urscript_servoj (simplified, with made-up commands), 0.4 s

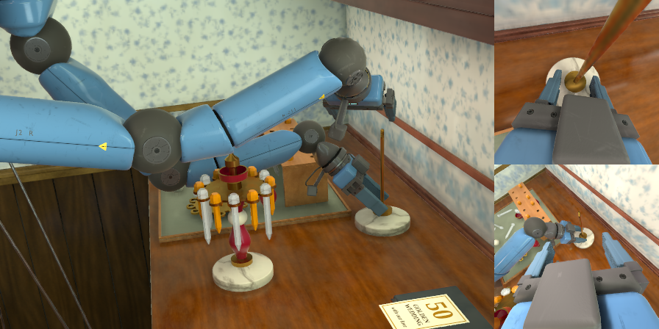R joints -27 67 44 41 -76 -50, 700 256 311, 14 78 -61, 98 -18 0, 94. L joints 21 30 72 20 -61 -28, 734 395 54, 71 -5 -70, -7 -100 1, 56. Torso joints 633. Base. Camera 704 -837 637, -20 91 -36, 98 18 -8
right: servoj([-0.4687, 1.1676, 0.7650, 0.7105, -1.3321, -0.8750])
right: rq_move(0)
left: servoj([0.3681, 0.5219, 1.2598, 0.3554, -1.0706, -0.4909])
left: rq_move(103)
set_torso([0.633])
set_base([0.000, 0.000, 0.0000])

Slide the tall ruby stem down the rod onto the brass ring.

right: servoj([-0.4687, 1.1668, 0.7671, 0.7104, -1.3329, -0.8742])
left: servoj([0.4001, 0.4323, 1.5180, 0.3507, -1.2386, -0.4589])
left: rq_move(95)
set_base([0.000, 0.000, -0.0003])
